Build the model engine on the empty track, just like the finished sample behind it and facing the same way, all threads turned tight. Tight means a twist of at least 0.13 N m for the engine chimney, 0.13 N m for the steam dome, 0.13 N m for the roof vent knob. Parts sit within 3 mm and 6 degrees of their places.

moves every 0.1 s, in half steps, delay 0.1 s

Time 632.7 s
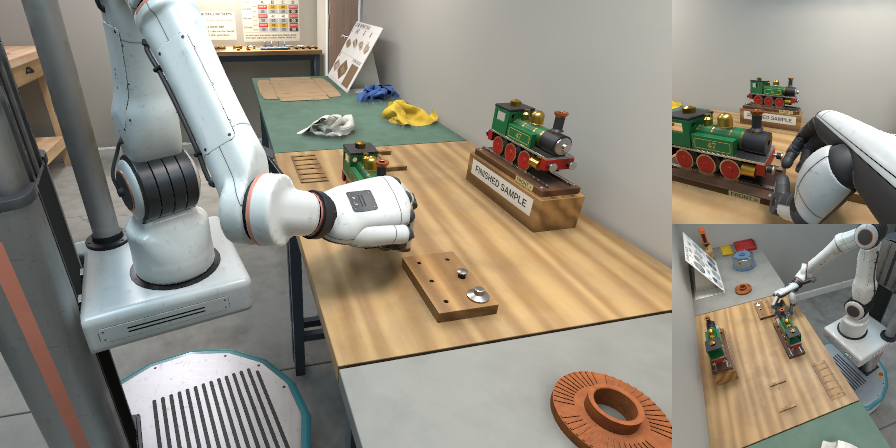C529 R523591411521576562592463513001t524550655i525583657m509561605r486557594l470556584e430488419

Rt500504500i500494500
Ri500495499
Rt500504500
Rt500504499
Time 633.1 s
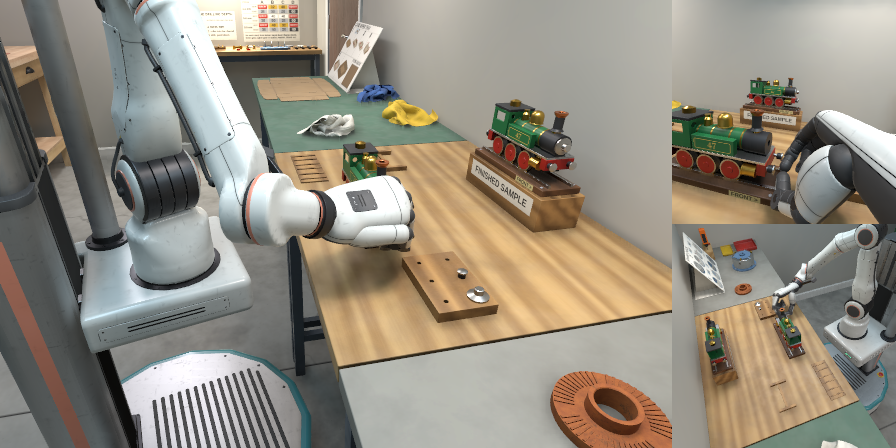C529 R523591411521576562592463513000t524554655i526576657m509561605r486557594l470556584e430488419

Rt500505500i501498500
R497500503t500501499i501497499m499501500
R496500507t500501498i501496498m499501497r500500497l500500498
R498500509t501502498m500500496r500500496l500500496
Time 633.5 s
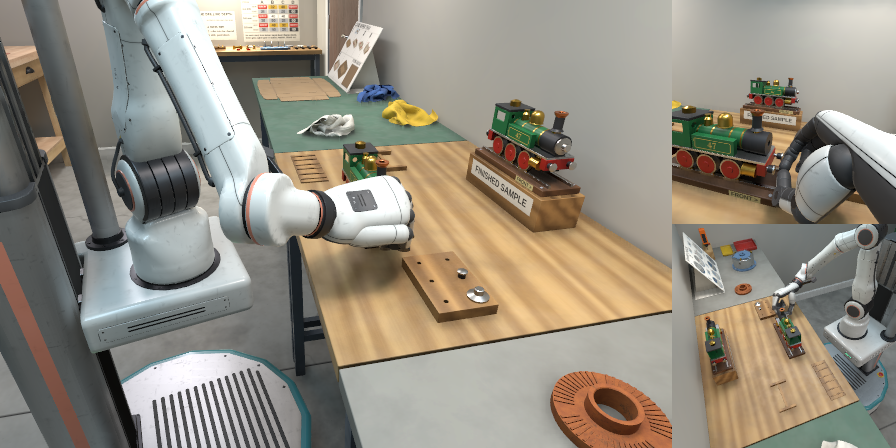C529 R523591411521576562592463513000t524557655i527575658m508561605r486557594l470556584e430488419

Rm500500495r500500496
R499500502m500500496r500501496l501501497
Rt500502499m500500497l501501498
Rm500500498r500501498l500501498
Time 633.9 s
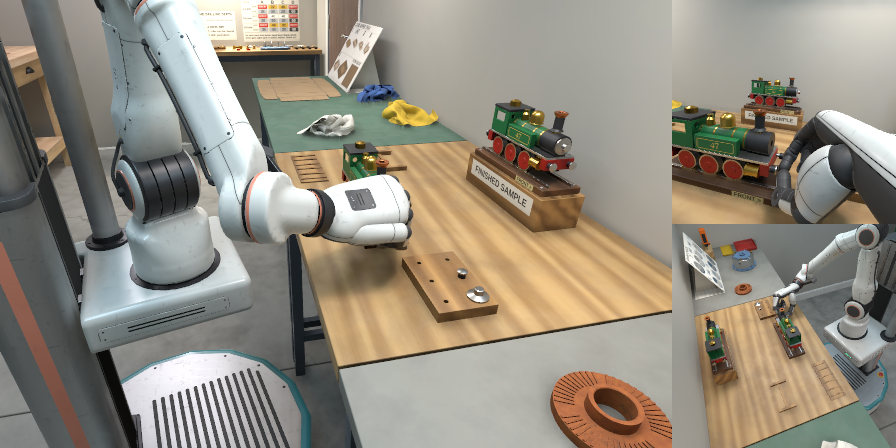C529 R523591412521576562592463513000t525557654i527574657m508562599r486558588l470556580e429488420

R500500497
R501500496
R502498494m501500499
R501498496r499500499
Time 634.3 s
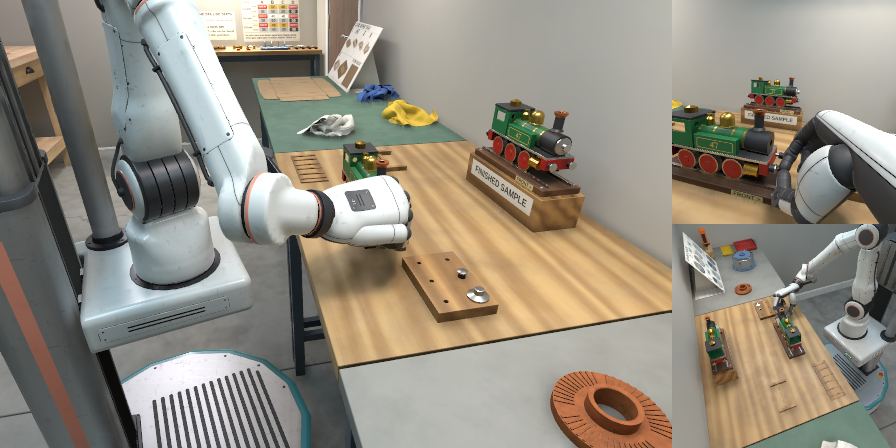C529 R523591412521576562592463513000t524557654i527574657m508562597r486558587l469557578e430488419

hold
Ri501498499
Rt500501499l501500500
R503500500i500499499
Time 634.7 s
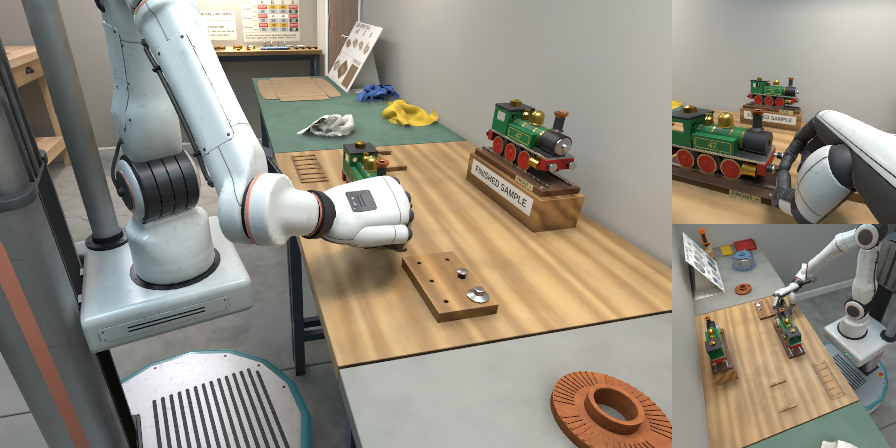C529 R523591411521576562592463513000t524556654i528574657m509562597r485558586l469557578e430488419

R512500492499500502500
R526500485
R545500490496500502500
R558498499493500505500
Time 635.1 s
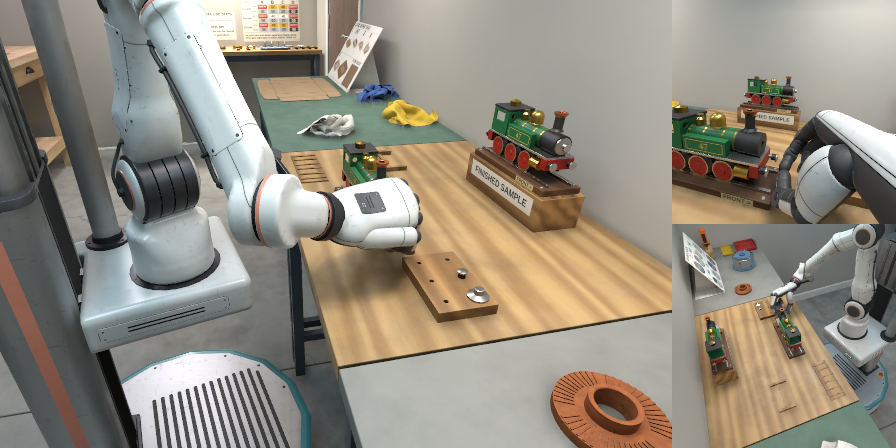C529 R528591409520577561592465514000t524556654i527574656m509562597r485558586l469557578e433488416

R554498511489500507500
R534498515488502505500
R504498517488502505500
R481498513491502505500
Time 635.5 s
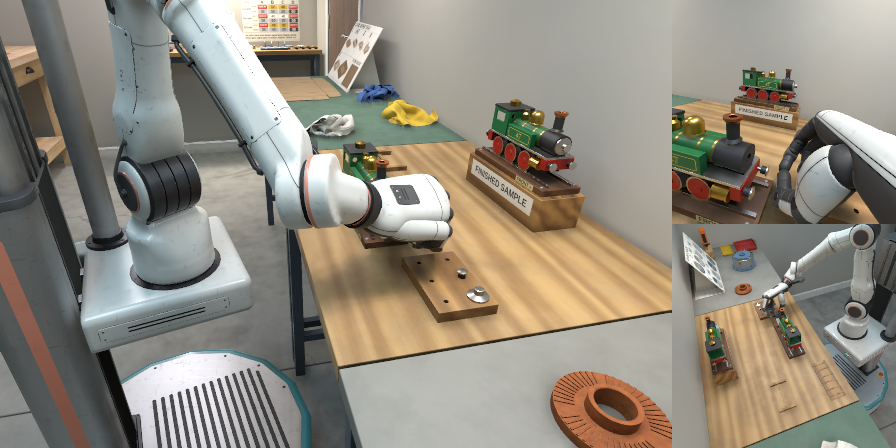C529 R536592411515582555594471517000t524556654i527574656m509562597r485558586l469557578e433488418

R481498507
hold
hold
hold
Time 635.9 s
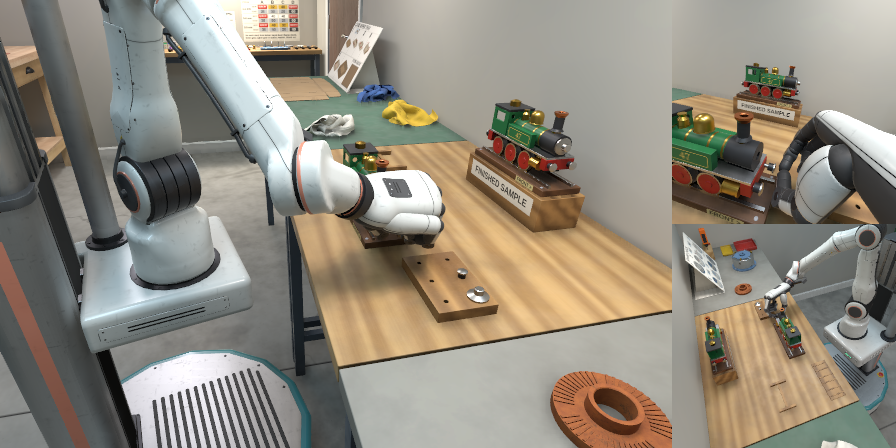C529 R533592412515584553595472517000t524556654i527574656m509562597r485558586l469557578e431488420

R498498506500498500500
R497498510
R498498509
R498498506t500502499i500498499
R499498504
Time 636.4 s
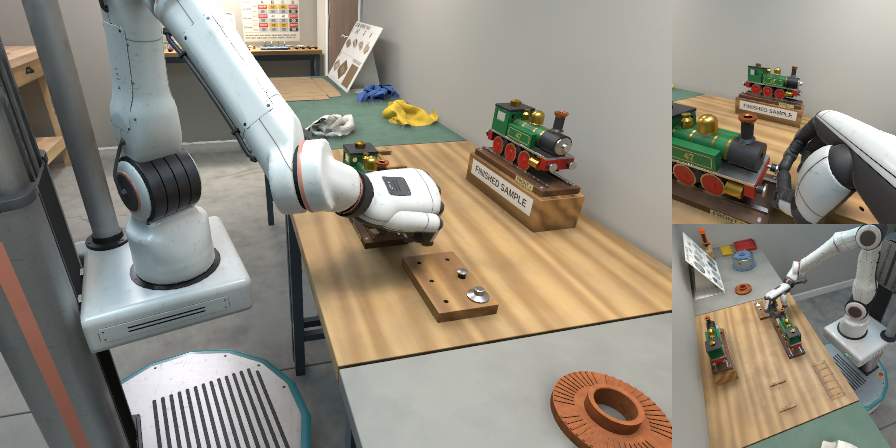C529 R533592413515584553595473517000t524556654i527574656m509562597r485558586l469557578e430488421

R499498504
R499498504i501498499
R499498504
hold
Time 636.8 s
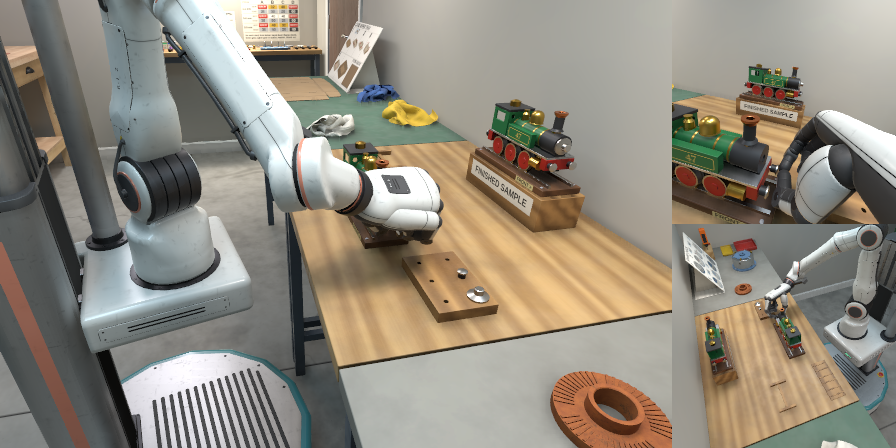C529 R533591414515584553595472517000t524556654i527574656m509562597r485558586l469557578e429488421

hold
hold
R500500497
R501500496
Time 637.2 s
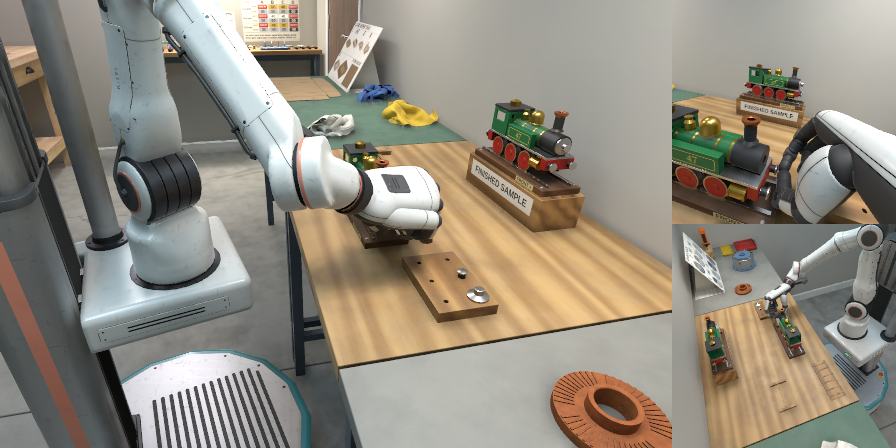C529 R533591414515584553595472517000t524556654i528574656m509562597r485558586l469557578e429488421

R499500494
R500498497
hold
hold
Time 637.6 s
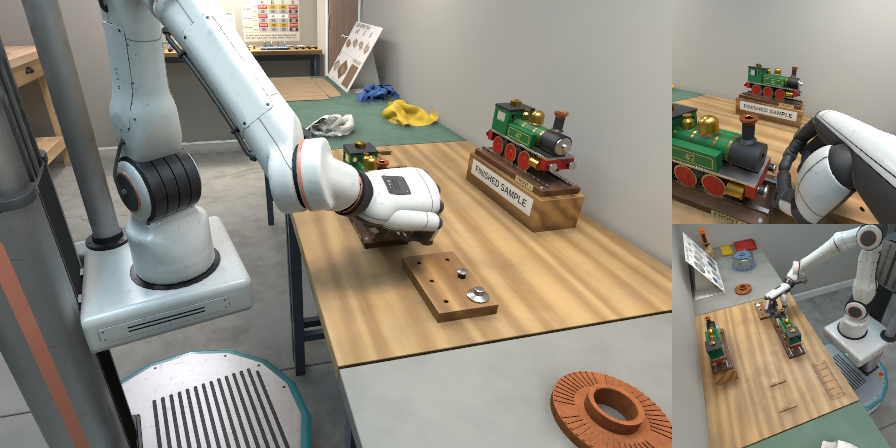C529 R533591413514583553595472517000t524556654i528574656m509562597r485558586l469557578e430488421

hold
R505496488496502502500t500501500i501500500m500500501r500500501
R508494478489506504500t500495500i500507500m500500504r500500503l500500502
R509490479481512505500t500488502i499513500m499500507
R509488486474516507500t500488500i497514500m499500507r500500503l500500502
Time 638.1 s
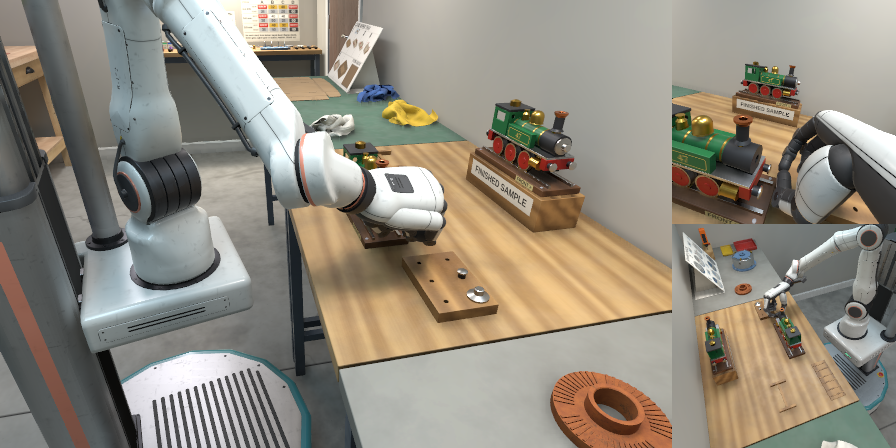C529 R534591411514586550595474516000t524555654i528576656m509562598r486558587l469557579e429488422

R507484488470518508500t500492500r500500503l500500502
R509484486467518509500i498503500m500500502r500500503l500500502
R512484486467518509500r500500503l501500502
R512486486468518507500
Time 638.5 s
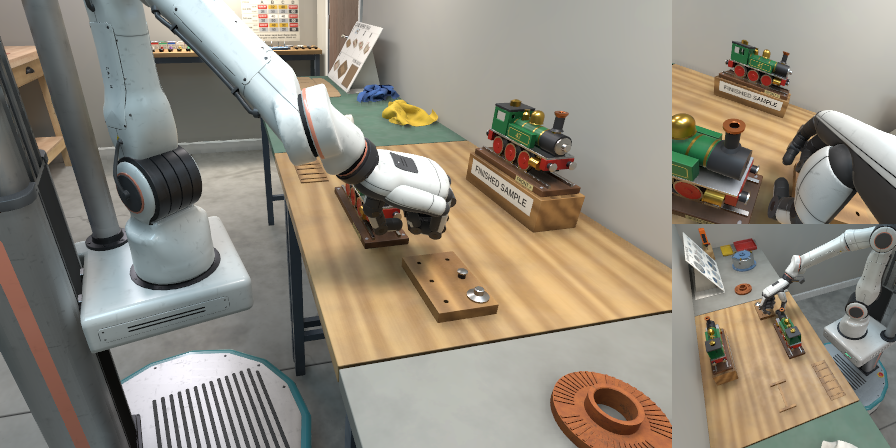C529 R536588406513596526598484507011t524543654i525590656m509562605r486558592l469557582e416488430

R512486486468518507500t500501500r500499502l501499501
R513486487470518508500l500499501
R512486489472516505500
R511490491475512505500l501499501
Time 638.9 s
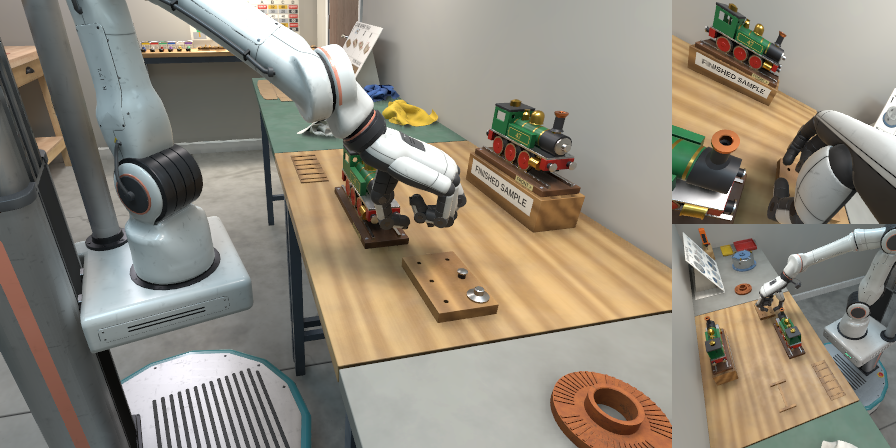C529 R538586402509599506600491498011t524544654i525590656m509562605r486557594l469556583e411489431

R509490492478512505500
R511492491478512505500
R508494491479512506500
R508494491479512506500
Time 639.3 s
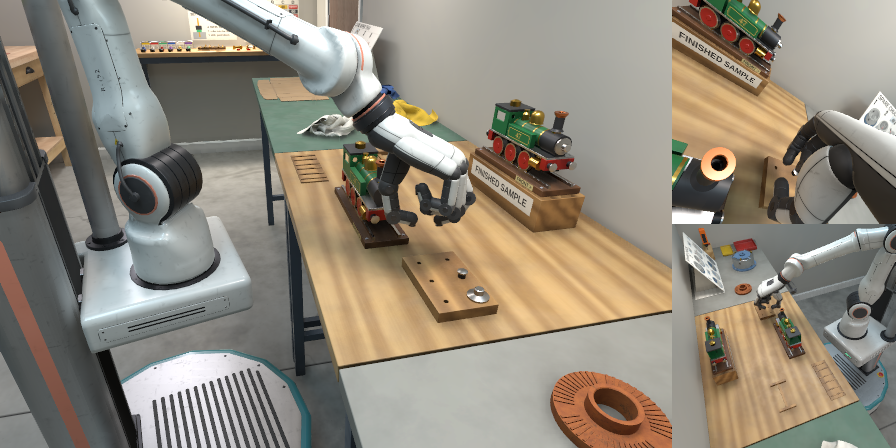C529 R540584399506599488599493489010t524544654i525590656m509562605r486557594l470555584e409489429

R511492491476512506500
R512492489474514507500
R513494485472516508500
R513492485470518508500
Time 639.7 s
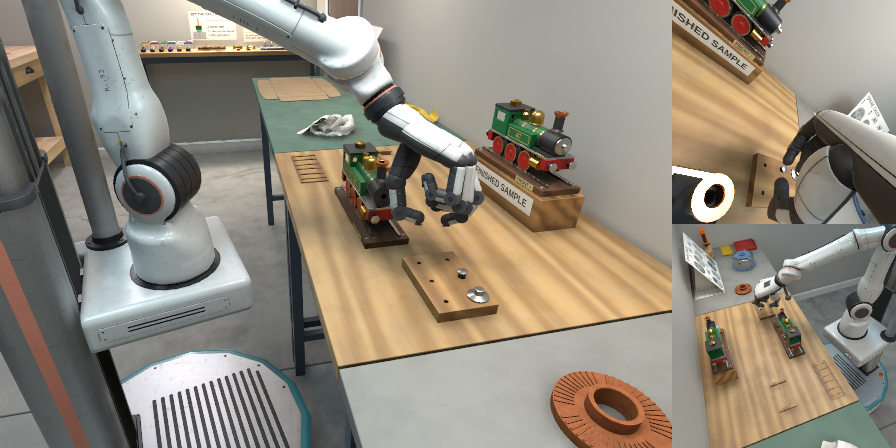C529 R542582396499596471598495481010t524544654i525590656m509562605r486557594l470555584e412488426

R513492485468518510500
R514492483468518510500
R515494482468520510500
R515498482467520511500
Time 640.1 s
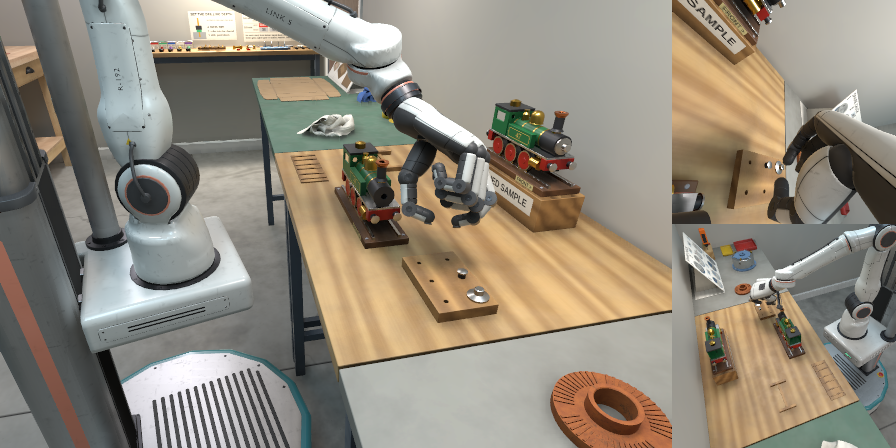C529 R545579391488587452595495469010t524544654i525590656m509562605r486557594l470555584e423487425

R514504483468520513500
R514512480470520514500
R514522480472520518500
R514532480472520521500
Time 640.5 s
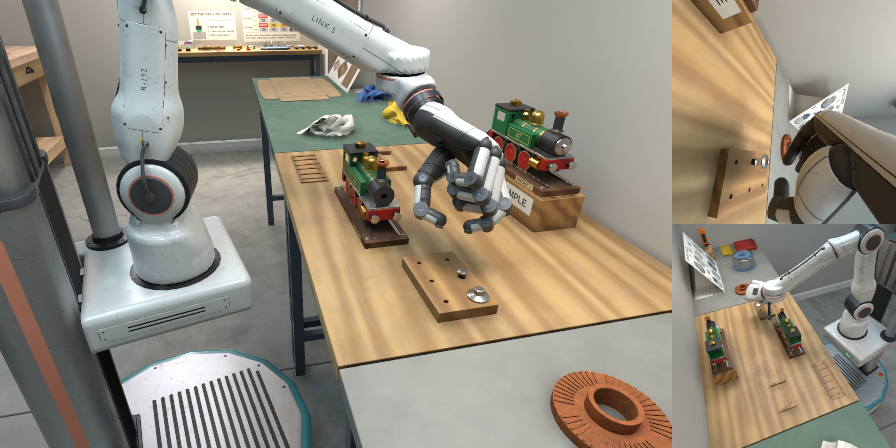C529 R548579386474573437590494456010t524544654i525590656m509562605r486557594l470555584e440489427

R514534480475520521500
R511534481476518519500
R507536485483514514500
R505538491488510511500
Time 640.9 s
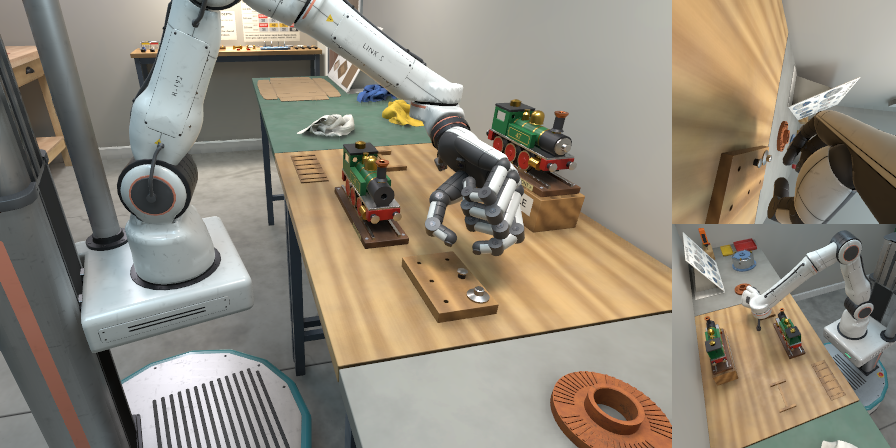C529 R551584382455556431583497444010t524544654i525590656m509562605r486557594l470555584e461495430

R499526494493504505500
R497510497
hold
R498498499500500500500
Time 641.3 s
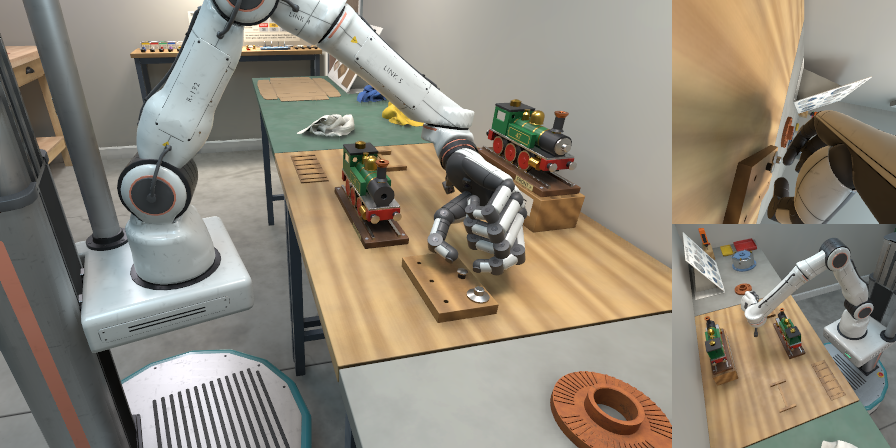C529 R551590380449550430580498441010t524544654i525590656m509562605r486557594l470555584e469499431

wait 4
R497498500
hold
hold
R498500499
R498512499
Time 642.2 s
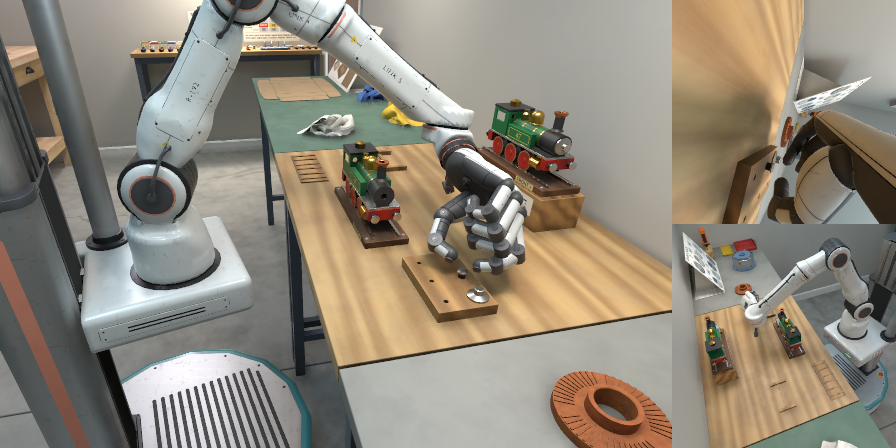C529 R551590380449550430580498440010t524544654i525590656m509562605r486557594l470555584e469499431

R497524500
R497524500
R498518499
R498510499
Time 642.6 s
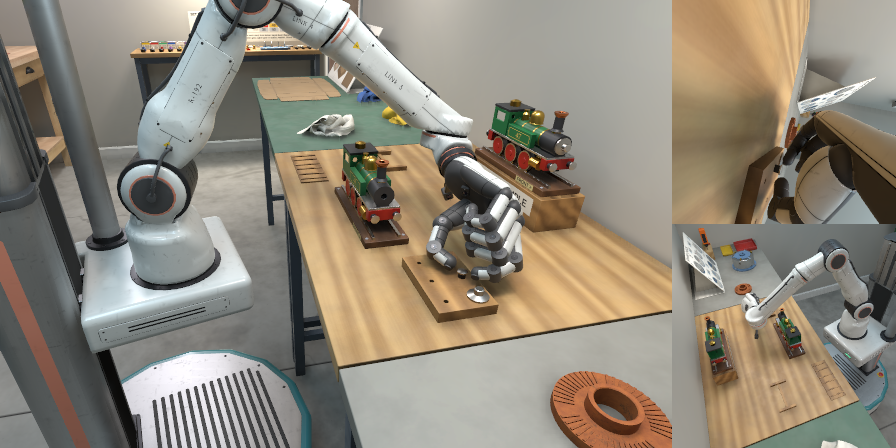C529 R551594380449550430580498440010t524544654i525590656m509562605r486557594l470555584e471501432

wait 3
R497500500t502500501
hold
Rt502499501
R498502499
hold
Rt502502500i500497500
Rt501504500i500495500
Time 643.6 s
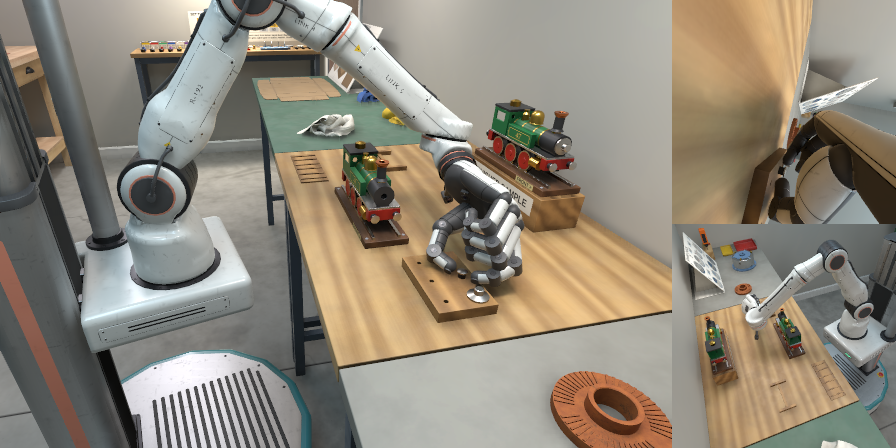C529 R551595380449550430580498440010t523544654i525590656m509562605r486557594l470555584e471501432

hold
Rt502504500i501495500
Ri501495500
Rt501503500i500494500
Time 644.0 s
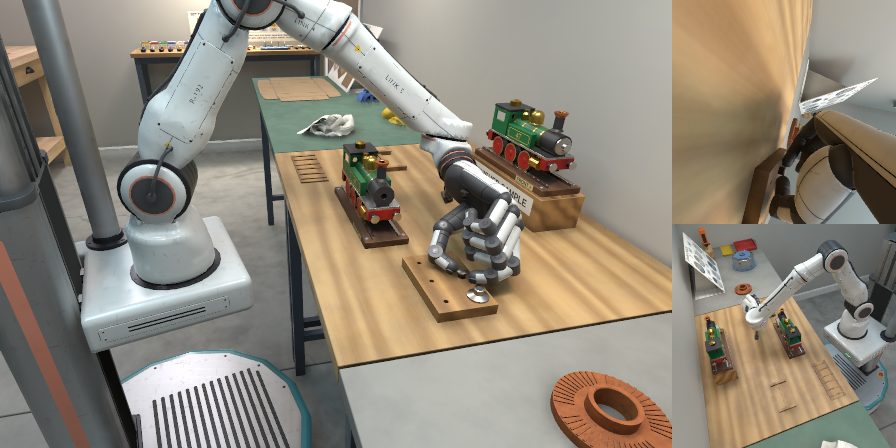C529 R551595380449550430580498441005t523547654i525586657m509562605r486557594l470555584e471501432

Rt501503500i501494499
Rt501499500i500499499
Rt501501499i500497498m500500498r500500498l500501499
Rm500500496r500500496l500501497
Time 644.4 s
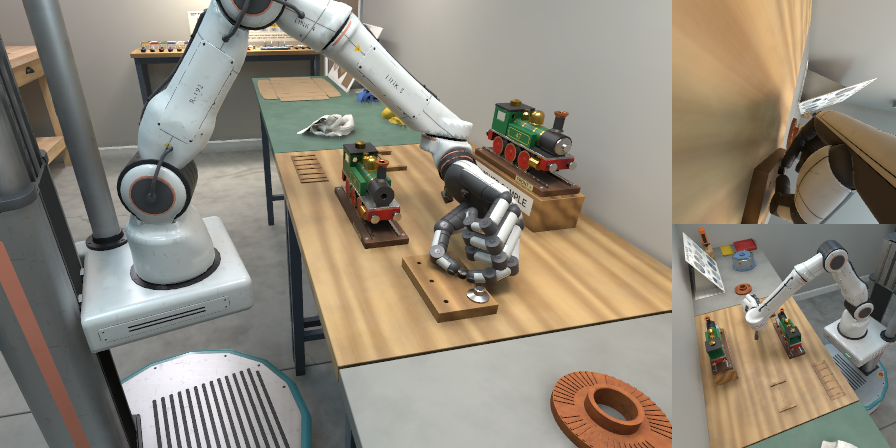C529 R551595380450550430580497441002t524549655i525583658m509562605r486557594l470555584e471501432

R497500500i501496499m500500495r500500496l501500496
R497496500m500500496r500500496l501501496
R497490500
R497484500t501502499i500498499m500500498r500501497
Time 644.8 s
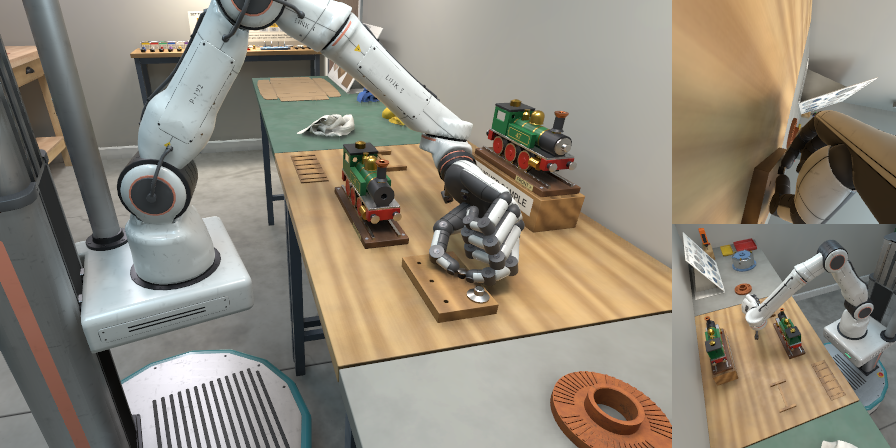C529 R551595380449550430580498440002t524548654i526582657m509562599r486557589l470557580e471501432

R498480499
R498478499
R498478499
R499486502
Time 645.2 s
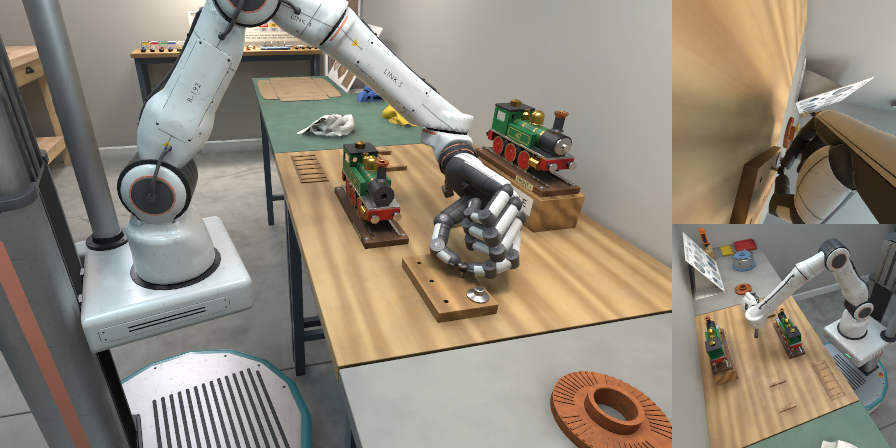C529 R551591380449550430580498440002t525548654i526582657m509562598r486557587l470557579e469500431

hold
hold
hold
R499498507501496506500
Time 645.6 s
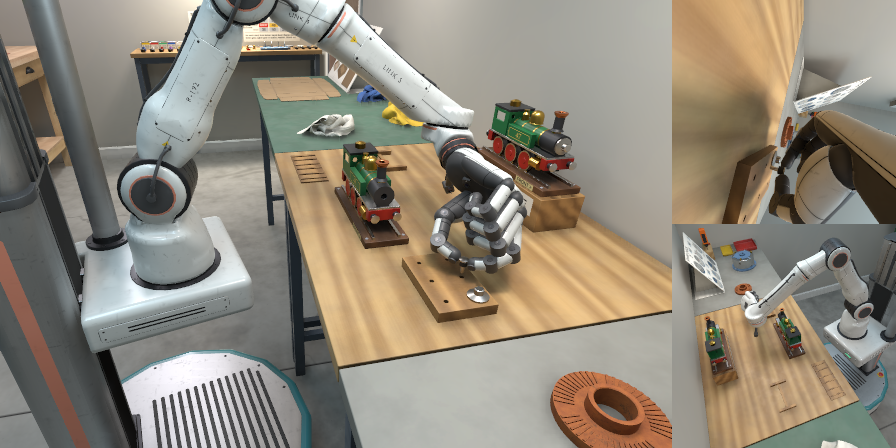C529 R551590381449550430580498440002t525548654i526582657m509562598r486557587l470557579e469499431

R500494518503492513500
R501492530503488521500
R500490537505484525500
R501490540505482528500
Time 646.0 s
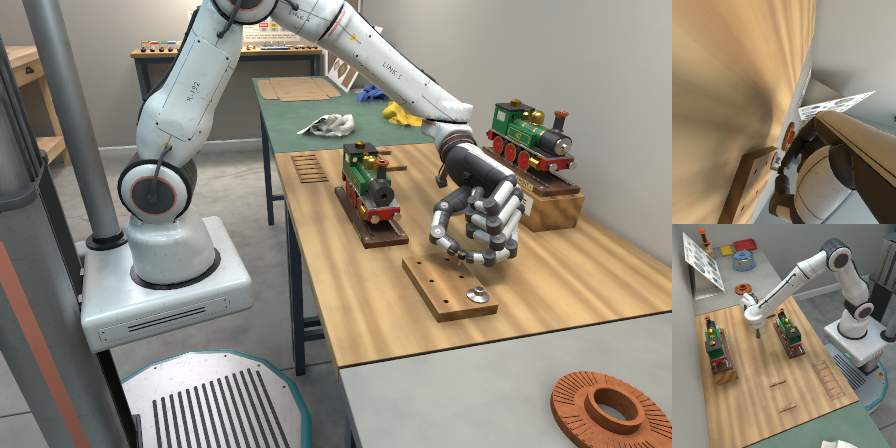C529 R552588386449544426585511448002t525548654i526582657m509562598r486557587l470557579e468499433

R501490543506482531500
R501490545507482532500
R503488544507480532500
R499488541505480528500
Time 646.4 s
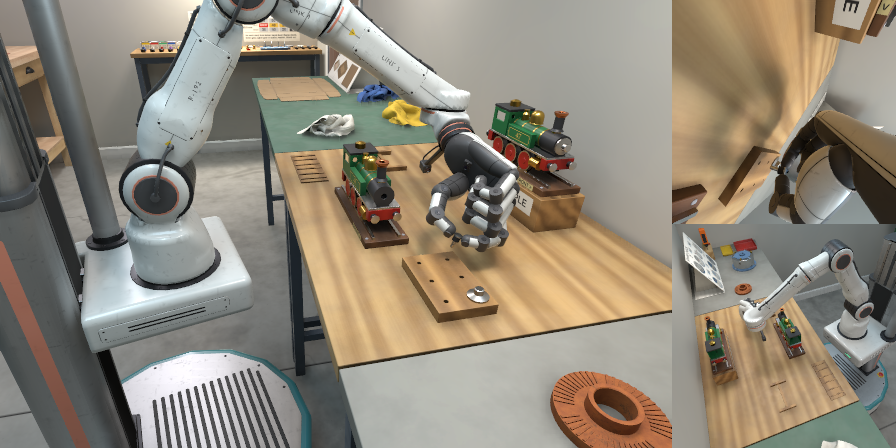C529 R552586395450536421586531460002t525548654i526582657m509562598r486557587l470557579e468499435

R499490541505480528500
R500490544504480529500
R499490541504480529500
R499490541505478528500
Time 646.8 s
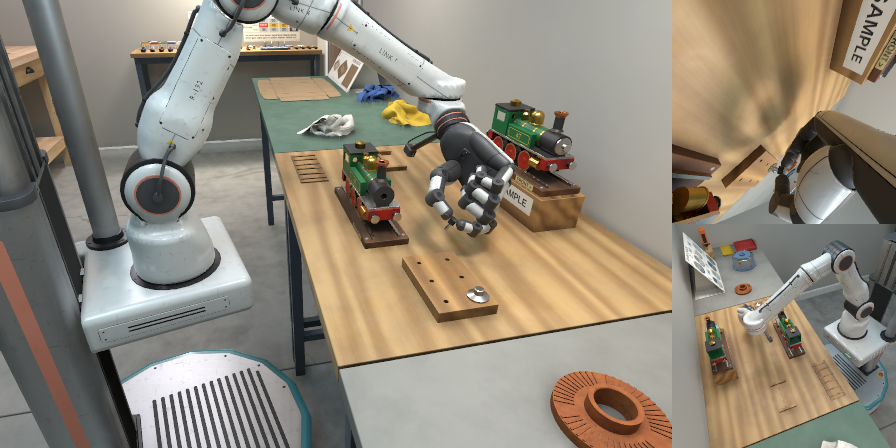C529 R553584404457527414582551475002t525548654i526582657m509562598r486557587l470557579e467499438

R498488540505478528500
R498488543505478528500
R498488540505478528500
R498488540504478527500
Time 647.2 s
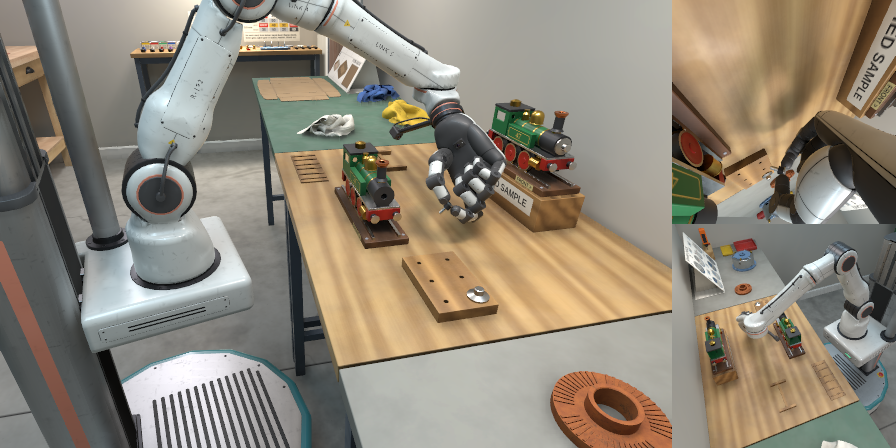C529 R554581413467522408572569491002t525548654i526582657m509562598r486557587l470557579e466499440

R498488540504478527500
R498488540504476527500t499502500m500500499r500501499l500500499
R498488537504476527500
R496488539502476525500
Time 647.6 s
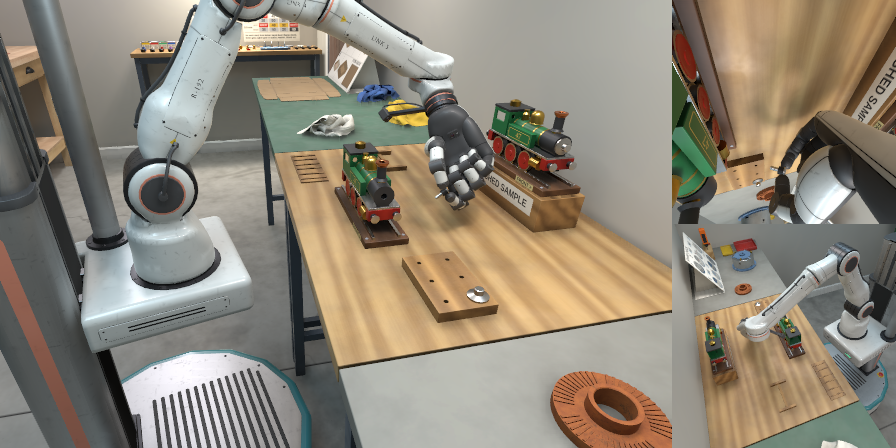C529 R555579422481518404556583505002t524548654i526582657m509562597r486558587l470557578e465499442

R496488539502476525500
R492490540504474527500
R489490541502474525500
R484490541504474524500
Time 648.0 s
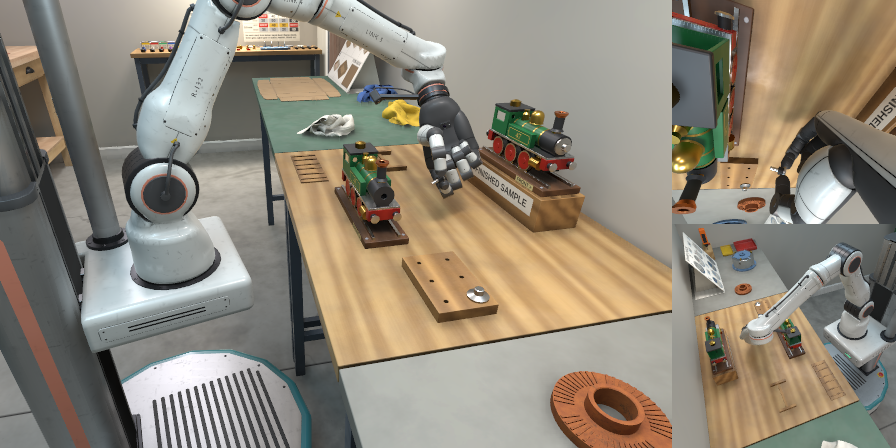C529 R554577431497518402536592515002t523548655i526582657m509562597r486558586l469557578e463498444

R481492541504476524500
R478492542504474524500
R477492543502474523500
R475492542502474523500
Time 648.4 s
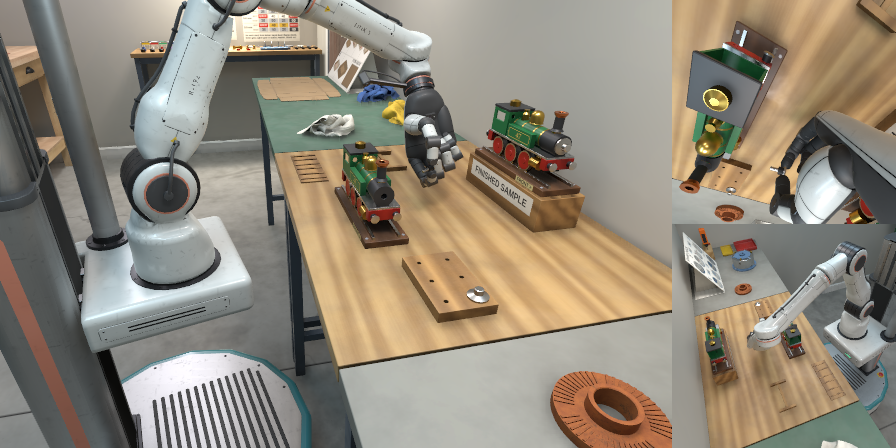C529 R551575441514521403515596523002t523548655i526582657m509562597r486558586l469557578e459497445

R475492542502474525500
R475490542502472523500
R477492540502472523500
R477492540502472523500
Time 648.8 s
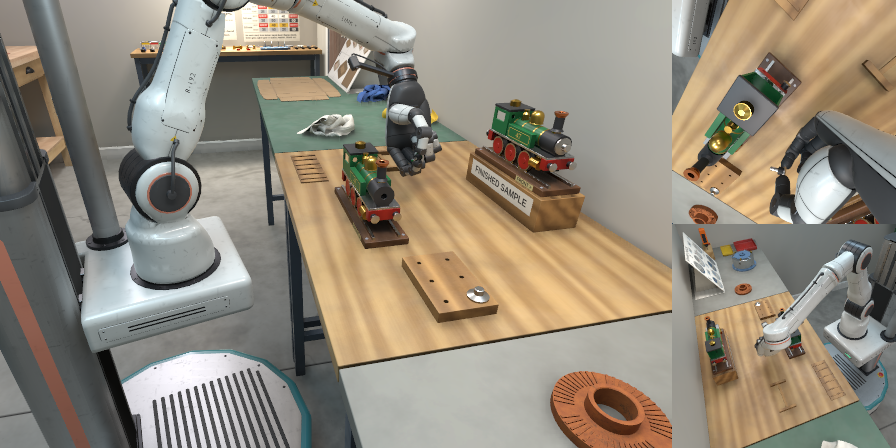C529 R547574451531526409492597524002t523548655i526582657m509562597r486558586l469557578e455495446

R478492539503472521500
R478492539502472520500
R477492540500472521500
R478490539502472523500
